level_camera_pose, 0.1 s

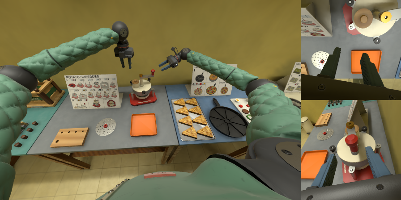R 89 427 740, -88 42 -22, -24 0 97, 55. L -164 362 641, -1 100 -1, 98 1 -18, 38. Base. Head -14 47. Camera 737, 0 74 67, 100 0 0
R522607435412542478476500597055 L459591410499600499598501482038 B500500500 E500500

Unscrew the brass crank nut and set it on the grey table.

L472592416500600500597500476038
